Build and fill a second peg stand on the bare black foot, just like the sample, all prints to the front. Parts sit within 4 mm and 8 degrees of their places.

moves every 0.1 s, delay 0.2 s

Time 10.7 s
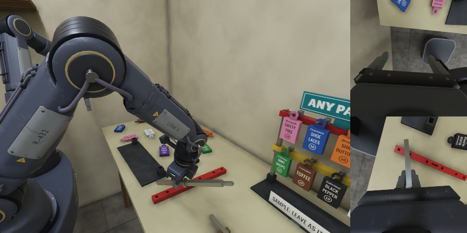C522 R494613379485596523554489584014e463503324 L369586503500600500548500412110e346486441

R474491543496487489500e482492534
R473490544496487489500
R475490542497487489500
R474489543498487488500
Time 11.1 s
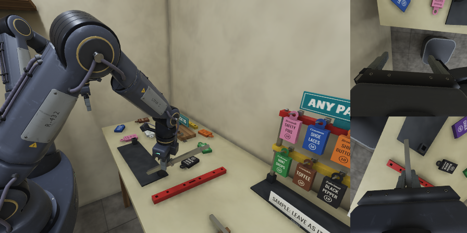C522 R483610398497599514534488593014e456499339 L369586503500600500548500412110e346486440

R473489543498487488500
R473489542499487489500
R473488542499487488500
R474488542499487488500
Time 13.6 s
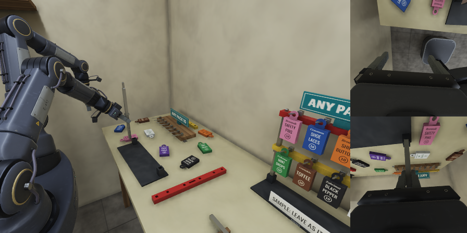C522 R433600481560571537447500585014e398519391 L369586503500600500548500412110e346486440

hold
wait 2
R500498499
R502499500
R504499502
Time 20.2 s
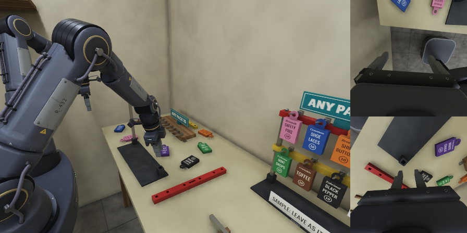C522 R482611413513598514520484597032e451500352 L369586503500600500548500412110e346486441

R533506460503511510500
R533506459503511510500
R532505460504511510500
R533505459505512510500
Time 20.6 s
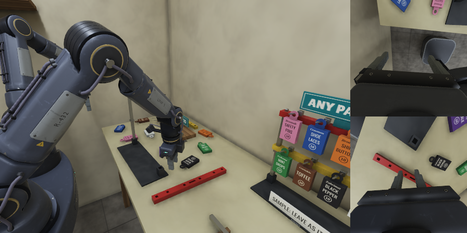C522 R499614393498598518542484590032e462504338 L369586503500600500548500412110e346486441

R532505459505511510500
R531505459505511510500
R531505459505511510500e519521468
R530505459506510510500
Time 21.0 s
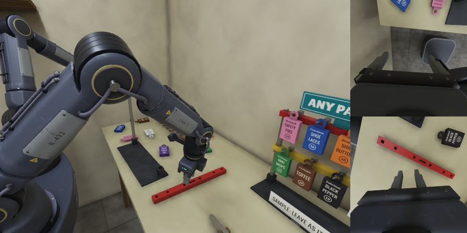C522 R512617375487595527559486579032e471511323 L369586503500600500548500412110e346486441

R529505458506510510500
R528504458506510510500
R528503458506510511500
R527504457507510511500
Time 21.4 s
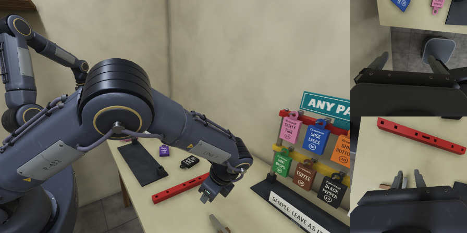C522 R524618359479591537571488570032e477521310 L370586503500600500548500412110e346486441

R526505457507509510500
R526505455507509510500
R522506459507508510500
R520509461507508510500
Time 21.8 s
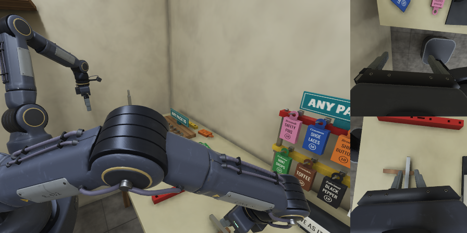C522 R536621338470581551582494557032e483536302 L370586503500600500548500412110e346486441

R513512473507506509500
R504516487506505507500
R499513497503503505500
R499505500501501502500
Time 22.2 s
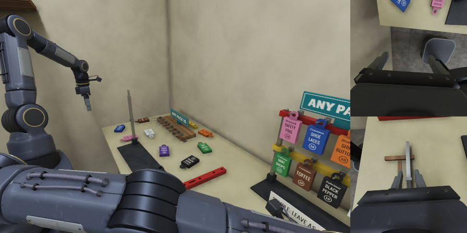C522 R541627328466571562587500549032e487559299 L370586503500600500548500412110e346486441

hold
R499499500
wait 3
R498499501
hold
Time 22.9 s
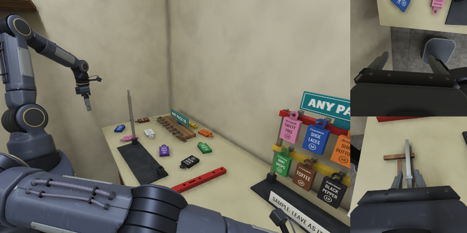C522 R541627328465570562587500549032e487562299 L370586503500600500548500412110e346486441

R498499501
hold
hold
R494508507500501500500
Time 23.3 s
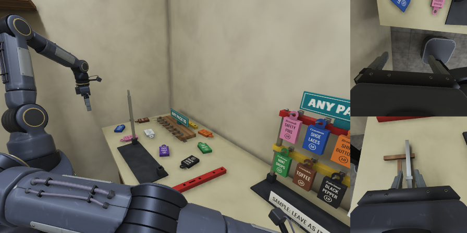C522 R541627328465570562587500549032e487561299 L370586503500600500548500412110e346486441

R490517514
R489519517500501499500
R490516516
R493509509
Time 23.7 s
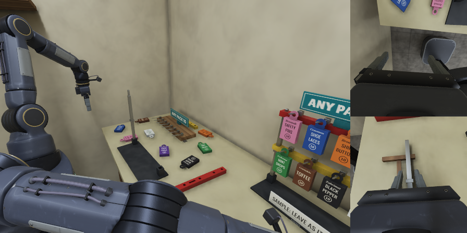C522 R538632332466570562588500548032e487558298 L370586503500600500548500412110e346486441

R498503502
hold
R499499500500500500468
hold
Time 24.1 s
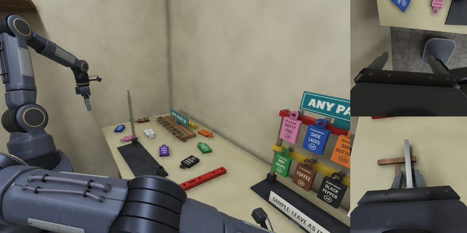C522 R536636336467571562588500547032e487558299 L370586503500600500548500412110e346486441

R499499500
hold
hold
hold
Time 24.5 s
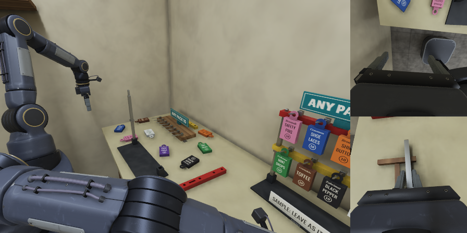C522 R536636336467571562588500547014e487558299 L370586503500600500548500412110e346486441

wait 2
R499486500
R499472500499500499500
R499462503494499497500
R497461509489498495500
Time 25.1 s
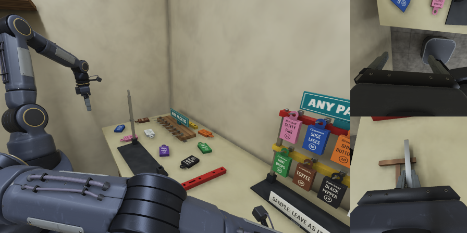C522 R536630336467571562588500547014e486552298 L370586503500600500548500412110e346486441

R492463520485498493500
R486470530484498492500
R482478536484497492500
R480484537484497492500e483462529
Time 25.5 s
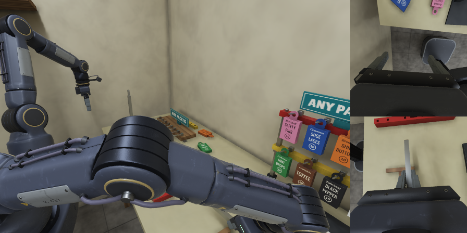C522 R533616344473585545587501549014e481529305 L370586503500600500548500412110e346486441

R477486538484498491500
R475487538484498491500
R475487536485497491500
R473487537485497491500
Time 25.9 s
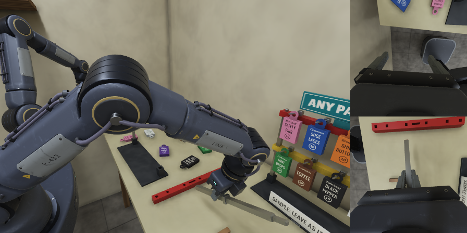C522 R523609363484597519585503552014e473514319 L370586503500600500548500412110e346486440

R473488535485498491500
R472488535485499490500
R472488535485499490500
R470487536484498490500
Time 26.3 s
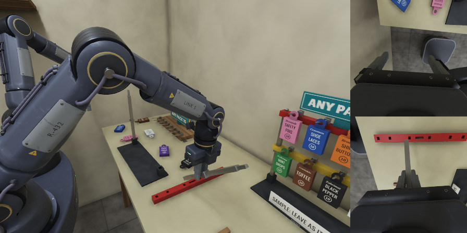C522 R511604379498600496584503554014e463504336 L370586503500600500548500412110e346486440

R470487535485498490500
R470487535485499489500
R469487534485500489500e472505542
R469488533486500489500e473509540
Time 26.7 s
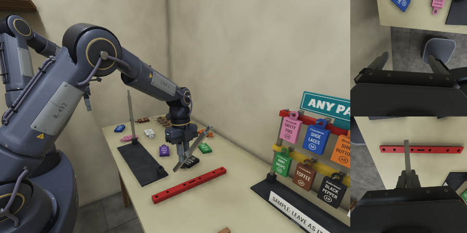C522 R499599395514595473584503555014e451502356 L369586503500600500548500412110e346486440

R467489534486499489500
R467490532486500489500
R466494532486500489500
R469500529486500490500
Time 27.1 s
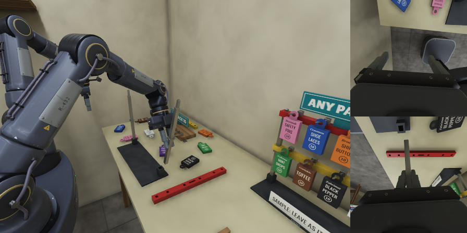C522 R485594411529584453584501554014e438508374 L369586503500600500548500412110e346486440

R477510520488501491500
R487517510491501493500
R495512502496500496500
hold
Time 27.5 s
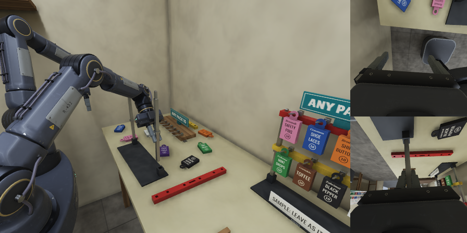C522 R477598419537571441585500553014e428521389 L369586503500600500548500412110e346486440

hold
hold
hold
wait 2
R501499498
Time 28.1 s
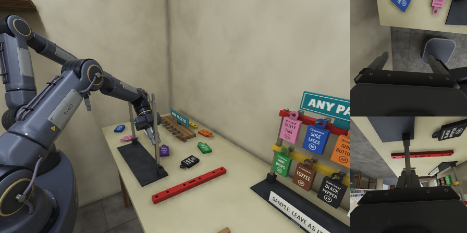C522 R477599419538571441584500554014e428521389 L369586503500600500548500412110e346486440

hold
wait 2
R500499498
R501500496
R502501494
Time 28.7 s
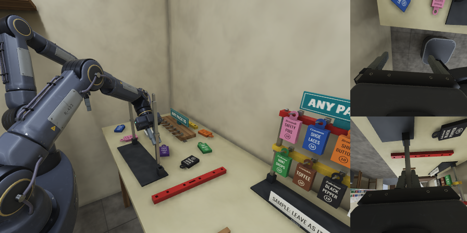C522 R477599419538571441584500554014e428521389 L369586503500600500548500412110e346486440

R502501494
R502500494
R502500494
R503500494
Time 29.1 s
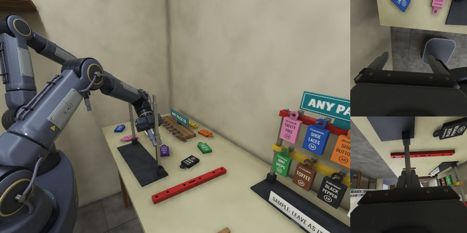C522 R478600416538571441584500554014e428520388 L369586503500600500548500412110e346486440

R503500494501500500500
R502501494
R501502495
R501503497
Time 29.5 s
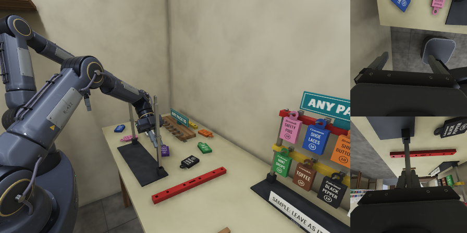C522 R479601414538571441584499554014e429519387 L369586503500600500548500412110e346486440

R500504499
R500504499
R500504499
R500504499
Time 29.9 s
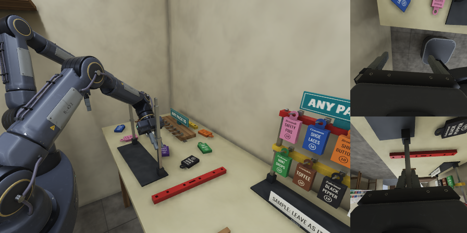C522 R479603414538571441584499554014e429520388 L369586503500600500548500412110e346486440

R499504499
R499504499
R500505498
R500504498
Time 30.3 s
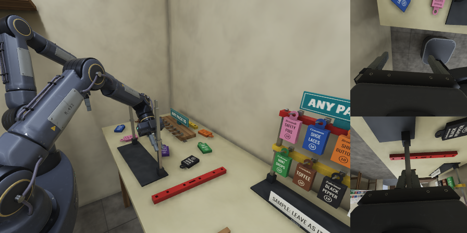C522 R479605414538571441584499554014e430521388 L369586503500600500548500412110e346486440

R500504499
R499504499
R499505499
R500504499
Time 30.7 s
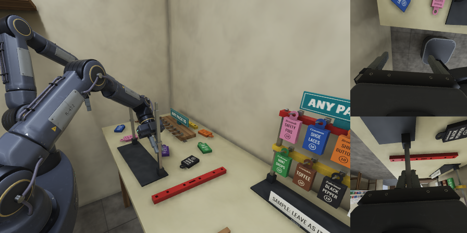C522 R479607414538571441584499554014e430522389 L369586503500600500548500412110e346486440

R500504499
R500504498
R499505498
R499504499
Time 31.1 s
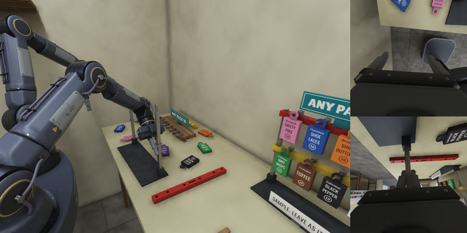C522 R479610414538571441584499554014e430523390 L369586503500600500548500412110e346486440

R500503499
hold
R500499499
hold
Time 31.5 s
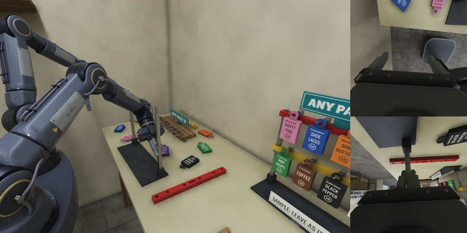C522 R479611414538571441584499554014e430524390 L369586503500600500548500412110e346486440

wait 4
R500499499500500500515
hold
hold
R499499498
hold
hold
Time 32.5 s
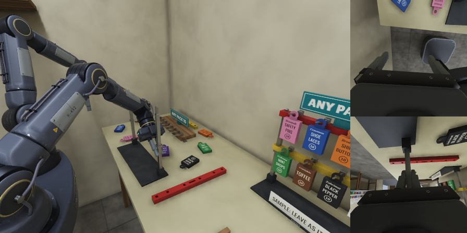C522 R479611414538571441584500554023e430524390 L369586503500600500548500412110e346486440

hold
hold
R495490506 L510504499500495500500
R489480514 L521509499500490500500
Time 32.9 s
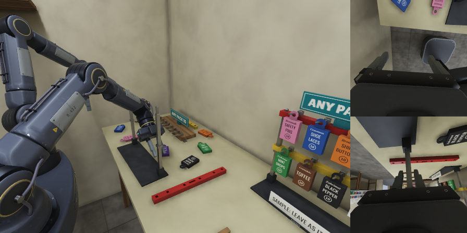C522 R479611414538571441584500554029e430524390 L369586503500600500548500412110e346486440

R483473518501498499500 L528513499500487500500
R478469515501496498500 L532515499500485500500
R473468500502494497500 L532515499500484500500
R472470482502493496500 L532515499500483500500
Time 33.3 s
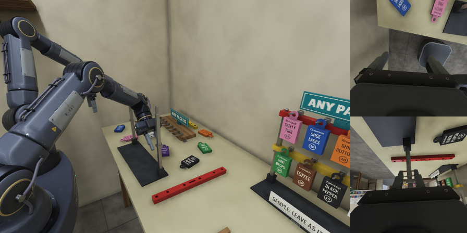C522 R473600421541571443583498556029e424521390 L381592503500600499564500423110e350489446

R479475466501494496500 L531515499501483500500
R490481456501495497500 L531515500501484500500
R501486450501495497500 L532515500500483499500
R510490450501496498500 L532514499500483499500
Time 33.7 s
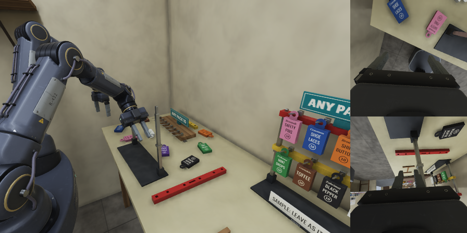C522 R464590411549570448577492563029e415503378 L393598503499600500579500439110e359492453

R517492451500498499500e508477467 L533515499501484500500
R521493452500499499500e512481470 L532515499501485500500
R525495453 L528513500500487500500
R527496454500501500500 L521510500500490500500
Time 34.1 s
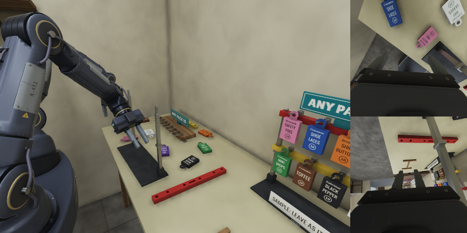C522 R470586388554569452573489567029e416492363 L409606503499600500593500463110e369497458

R530497455499503501500 L512506499500494499500
R531498458499504502500
R532498460499504502500
R534499458499504502500
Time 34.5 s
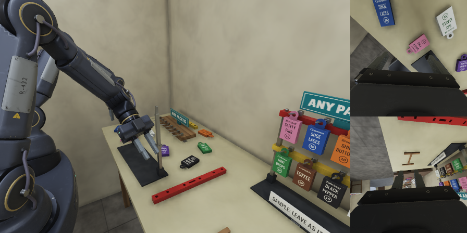C522 R481585371552569450575491565029e422487352 L415609503500600499596500473110e374499460

R534500460499505503500
R535500460499506503500
R534499460499505503500
R532499460499505503500
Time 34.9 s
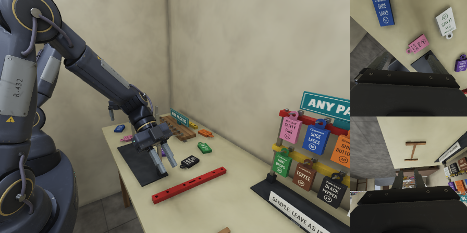C522 R497585351544571445581496559029e431487346 L415609503500600499596500473110e374499460

R525498465499504502500
R517498472499503501500
R508498484
hold
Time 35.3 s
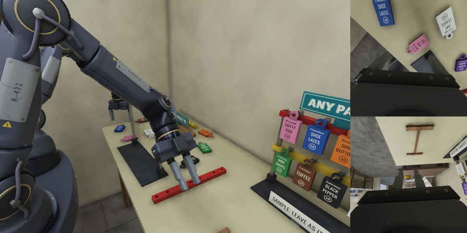C522 R508584337538572442584499554029e437488341 L415609503500600499596500473110e374499460

R499499499
hold
hold
hold
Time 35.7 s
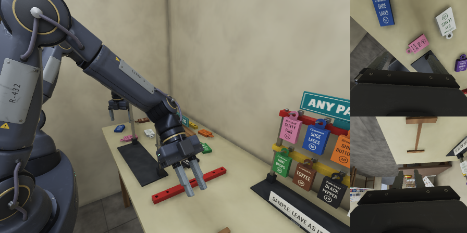C522 R509584335538571441584499554029e437488341 L415609503500600499596500473110e374499460

B502502500
B508507500
B517514500
B526521500
B533527500
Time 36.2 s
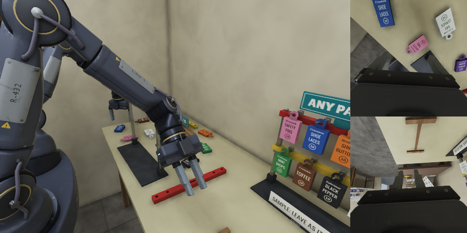C522 R510584337538571441584499554029e439488345 L416609506500600500596500473110e376499464

B540533500
B544536500
B549540500
B549541501
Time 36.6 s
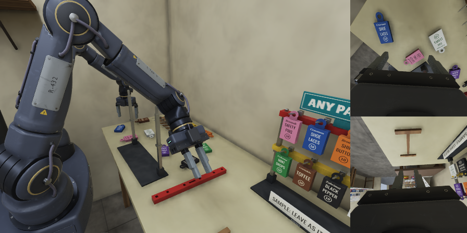C522 R519584359538571441584499554029e447488366 L425609528500600500596500473110e384499485

B551543501
B549541500
B545537500
B540533500
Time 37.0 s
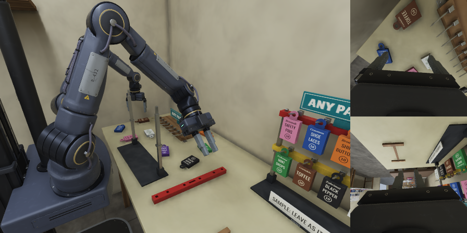C522 R529584387538571441584500554029e457488392 L435609555500600499596500473110e394499511

B536529500
B529523500
B520517500
B510509500
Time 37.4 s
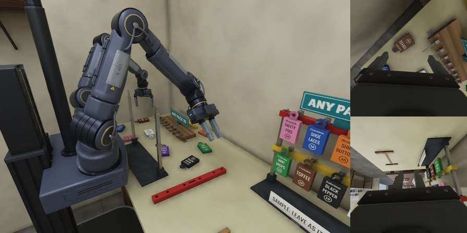C522 R537584405538571441584500554029e465488411 L443609573500600499596500473110e401499530

L499497497501500500500
hold
hold
hold
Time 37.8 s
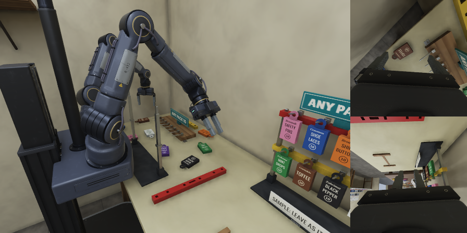C522 R537584408538571441584499554029e466488414 L444609576500600500596500473110e403499533

hold
hold
hold
L515501504501498496500
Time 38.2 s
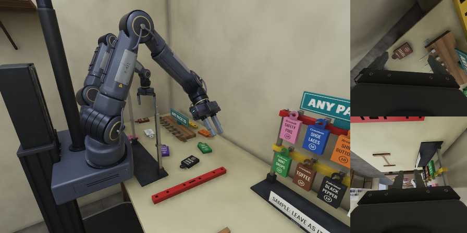C522 R538584408538571441584499554029e466488414 L444609576500600500596500473110e403499533

L531502511502495492460
L540500521502492491460
L543497529501490491460
L546497530500487492500
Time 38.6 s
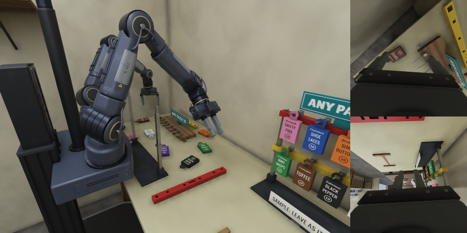C522 R538584408538571441584499554029e466488414 L458609583510599502598490482102e407503536

L547497524499485495460
L550498511498483498500
L553500499498482500500
L550503487498482502500
